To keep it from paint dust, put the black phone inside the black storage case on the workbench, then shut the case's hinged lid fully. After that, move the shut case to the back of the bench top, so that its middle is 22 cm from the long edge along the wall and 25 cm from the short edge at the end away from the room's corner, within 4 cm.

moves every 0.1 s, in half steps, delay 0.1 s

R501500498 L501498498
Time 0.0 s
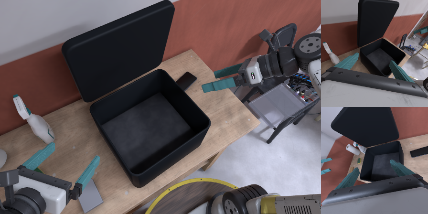C559 R543638357424563516550541576110e599600259 L451638298522555580596502472110e518598214

R501508508501496498500
R500522524505488493500
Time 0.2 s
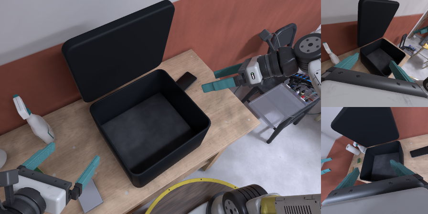C559 R543638357424563516549541577110e599600259 L451637298522555580596502472110e518598214

R497538542508478489500 L501500498
R495550555511472488500
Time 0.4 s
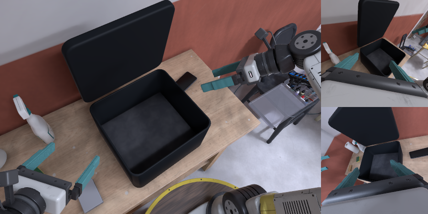C559 R543641361425565512546538580110e598599263 L451637298522555580596502472110e518598214

R496556564512470486500
R498558565513468485500
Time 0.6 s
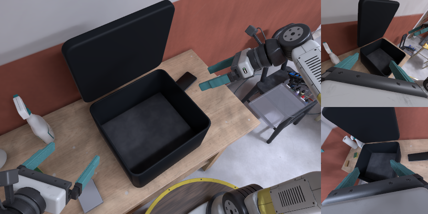C559 R542648368427568507538532587110e596598273 L450638298522555580596502472110e518598214

R496558564512468484500
R498558565512470484500
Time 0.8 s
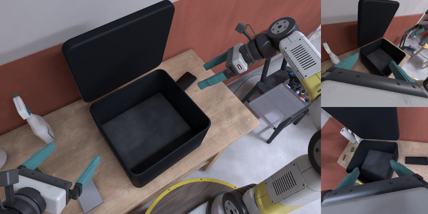C559 R542654375431572501529526592110e593598284 L451637298522555580596502473110e518598214

R498560565513470485500
R497558567513468485500
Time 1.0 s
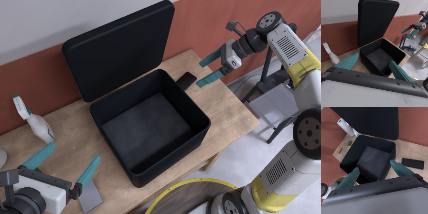C559 R541661383436577496519521596110e589599295 L451637298522555580596502473110e518598214

R497558567513468485500
R497558567512470484500
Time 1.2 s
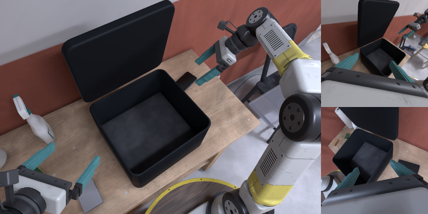C559 R541667390441580492508515599110e585602305 L451637298522555580596502473110e518598214

R500558566512470484500
R499558568513468485500
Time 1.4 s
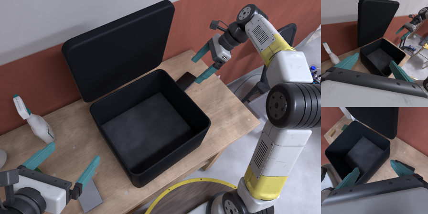C559 R541674398447584489497511599110e582606315 L451637298522555580596502473110e518598214

R497558567513468485500
R498558565513470485500
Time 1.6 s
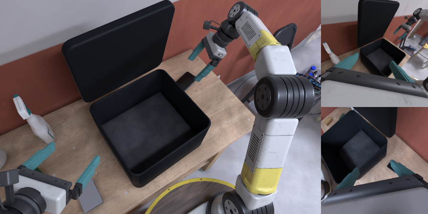C559 R540680405454588487485507599110e578611325 L451637298522555580596502473110e519598214

R499560563513470485500
R500560562513470485500
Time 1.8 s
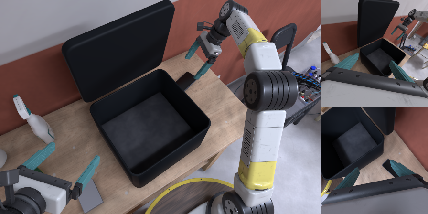C559 R540687413460591486474504596110e575616333 L451637298522555580596502473110e519598214

R500562559513470485500
R499562556513468485500
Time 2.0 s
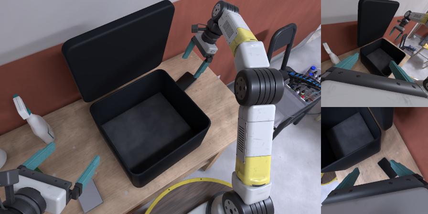C559 R540694420467593486463501593110e572623340 L451637298522555580596502473110e519598214

R499564553513468485500
R498566550513470485500
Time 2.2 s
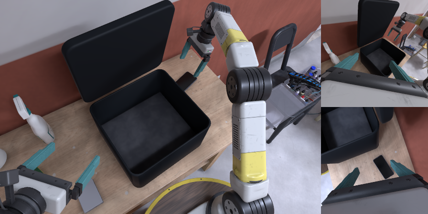C559 R540701426475596486451500587110e569629346 L451637298522555580596502473110e519598214

R499568543513470485500
R500572534513468485500
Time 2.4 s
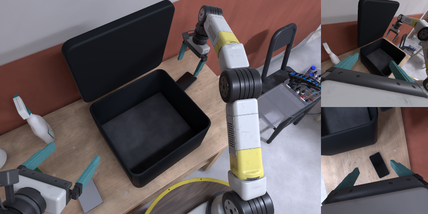C559 R540708432482598488442499581110e566636351 L451637298522555580596502473110e519598214

R501568523510472485500
R500560510509478487500
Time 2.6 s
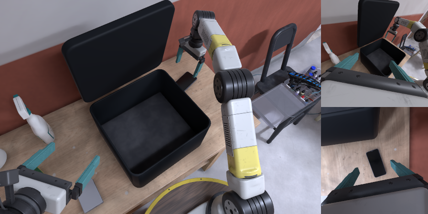C559 R540716435488599490432499573110e563641354 L451637298522555580596502472110e519598214

R500538503507484493500
R501514498
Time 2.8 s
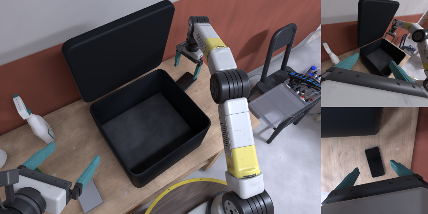C559 R540723436493599492427500568110e560643355 L451637298522556580596502472110e519598214

R501500498
R500498497501500498500
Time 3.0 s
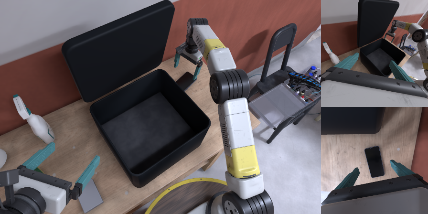C559 R540723436494600493425500567110e560642355 L451637298522555580596502472110e519598214

hold
hold
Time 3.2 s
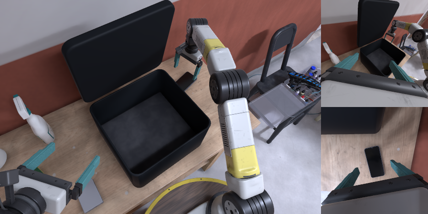C559 R540723436494600493425500567110e560642355 L451637298522556580596502472110e519598214

R502510497
R501532496
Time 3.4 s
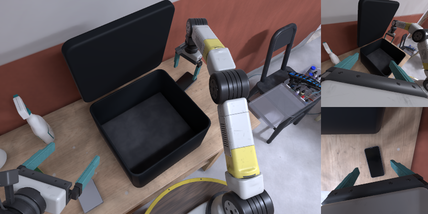C559 R540724436494600494425500567110e560642355 L451637298522555580596502472110e519598214

R498556496
R498574496
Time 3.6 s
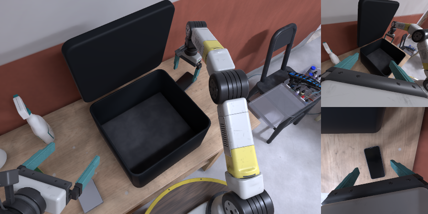C559 R540728436494600493425500567110e559643355 L451637298522555580596502472110e519598214

R499576494
R497566493500500500460
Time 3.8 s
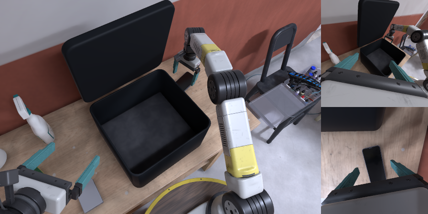C559 R539737436495600493425500567110e559645356 L451637298522555580596502472110e519598214

R496548495502500501460
R498536496502500501460
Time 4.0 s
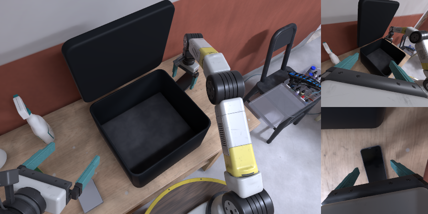C559 R539744435495600493425500567110e558647357 L451637298522556580596502472110e519598214

R500520497
R500506497500500500460
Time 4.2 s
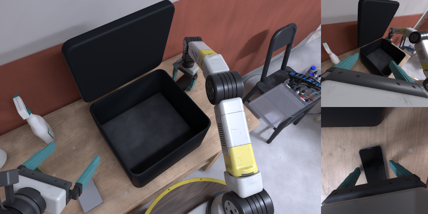C559 R539747435494600494425500567092e558648358 L451637298522555580596502472110e519598214

R500498497500500500460
R501498498500500500490
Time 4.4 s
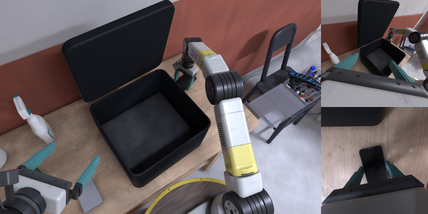C559 R539748435494600494425500567077e558649358 L451637298522555580596502472110e519598214

R501498498500500500490
R501498498500500500490
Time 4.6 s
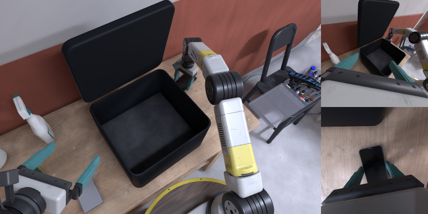C559 R539748435494600494425500567077e558649358 L451637298522555580596502472110e519598214

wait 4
R501496496
hold
hold
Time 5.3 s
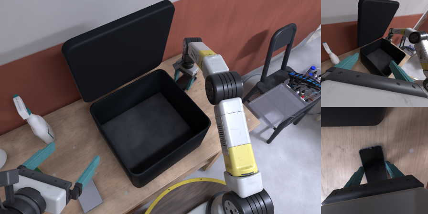C559 R539748435494600494425500567077e558649358 L451637298522556580596502472110e519598214

R501492498
R502470497500502500500
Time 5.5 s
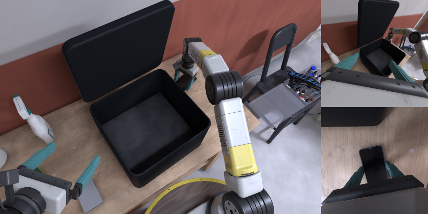C559 R539748435494600493425500567077e558648358 L451637298522556580596502472110e519598214

R505444493500504500500
R510420483500508500500
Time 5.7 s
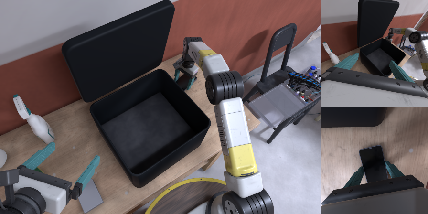C559 R539746435494600493426500567077e558647358 L451637298522556580596502472110e519598214

R517406473500512500500
R523398467500518500500
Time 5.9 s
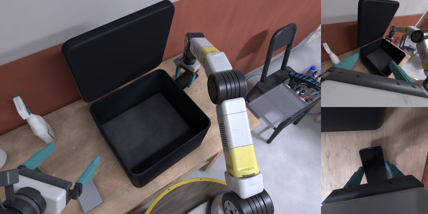C559 R540738433494600494428500569077e559643355 L451637298522556580596502472110e519598214

R526398464500520500500
R525398461500520500500
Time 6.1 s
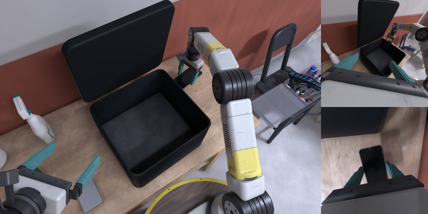C559 R542727430493600494432500574077e561635350 L451637298522556580596502472110e519598214

R523398460498520499500
R519400457498520499500
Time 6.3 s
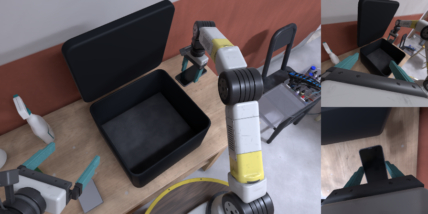C559 R545716426493600495438499579077e563628344 L451637298522556580596502472110e519598214

R508402451500522500500
R493410441500526500500
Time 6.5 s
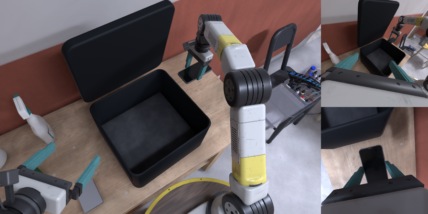C559 R547705422493600495445500583077e565622339 L451637298522556580596502472110e519598214

R475420431500526500500
R457438425498526499500
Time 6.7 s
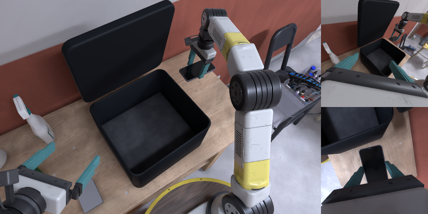C559 R546695416492600496453500588077e566616332 L451637298522556580596502472110e519598214

R442456422498526499500 L499498502502500501472
R430476423500524500500 L492494521506504502500
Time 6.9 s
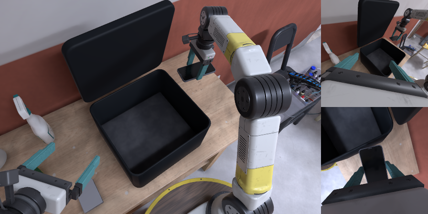C559 R542688408492600497462500593077e566611324 L451637298522556580596502472110e519598214

R423488426500522500500 L486488547512508504500
R419498428500522500500 L478484573518512503500
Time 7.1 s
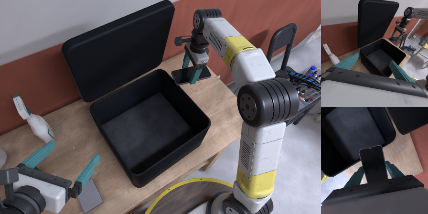C559 R534685400492600498471500596077e566607317 L450637300523554581596503471110e517598215

R418502429500520500500 L472480591522514503500
R418504429500520500500 L469476598525514506500
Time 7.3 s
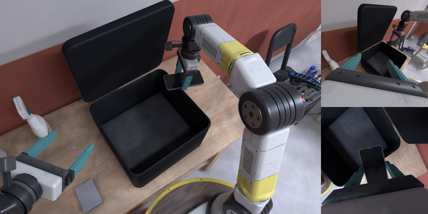C559 R525685392492600499479500598077e565605312 L448635308526550583594506467082e511597217

R418502429499520502500 L471474600525514506500
R418502429499520502500 L470476597525516506500
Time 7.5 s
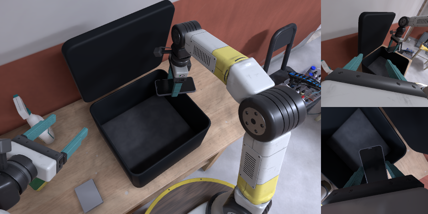C559 R516686384492600499487499599077e564604308 L444633319530543585592511462082e502597221

R419504428500520500500 L470476597525516506500
R418504429500520500500 L470476597525514506500
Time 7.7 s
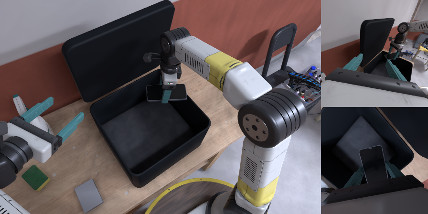C559 R507687377491600500494500600077e562603305 L440631330534536587589516458082e493598227

R421504432500518500500 L474476592524514507500
R435502444500516500500 L481480572521510505500
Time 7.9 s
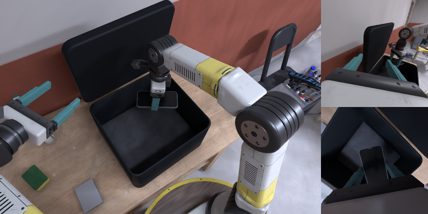C559 R498687369491600501502500600077e560602303 L437628341539529587586522454082e484600233

R451500455499512502500 L487486550515506503500
R475498473499506502500 L495490524
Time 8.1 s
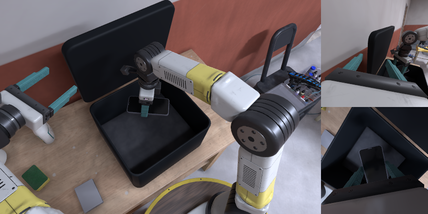C559 R490688363492600501508499600077e557602301 L434626349542523587584527452082e477603239

hold
hold
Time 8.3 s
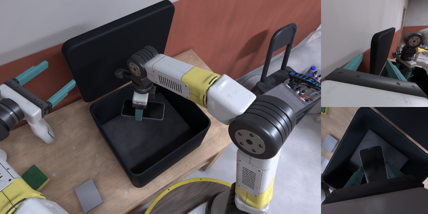C559 R486688360491600501511500599077e556602300 L433626353544521587583529452082e475604241

hold
hold
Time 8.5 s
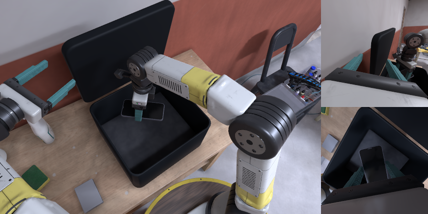C559 R486688359491600501511500599077e556602300 L433625353543521588583529452082e475604241

hold
R503498500 L504498498
R504500501 L505498496
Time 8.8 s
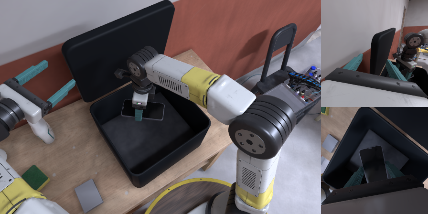C559 R486688360491600501511500599077e556602300 L433625353543521588583529452082e475604241

hold
R503498500
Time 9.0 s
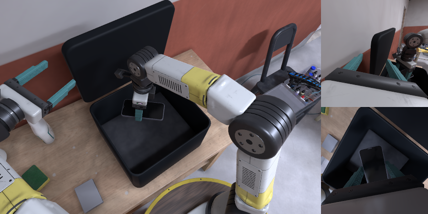C559 R487688360491600501511500599077e556602300 L433625352543521588583529452082e475603241

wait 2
R504520498
R502546497
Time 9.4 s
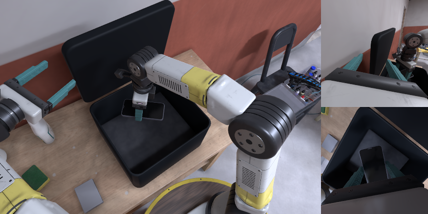C559 R487688360491600501511500599077e556602300 L433625352543521588583529452082e475603241

R501572498 L503498500
R501588498
